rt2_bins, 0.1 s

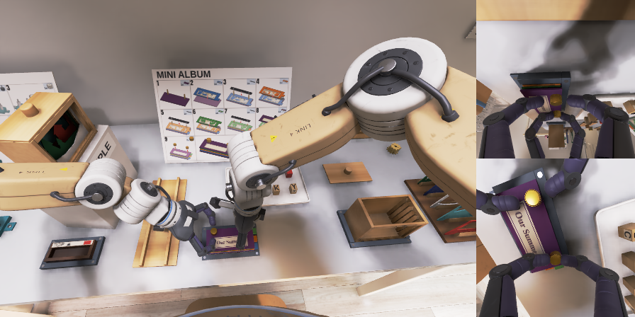R 315 -36 21, 0 0 -100, 95 -32 0, 13, tips 0 -16 129, 0 14 130. L 313 46 23, 1 -58 -82, 100 2 -1, 32, tips 0 25 130, 0 -24 130. Base. Camera 93 -3 601, 63 -3 -77, -5 -100 0

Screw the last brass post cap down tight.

0 128 128 128 128 128 128 255 128 129 127 128 126 127 128 128 128 128 128 128 180 128 128 128 128 128 128 128 128 128
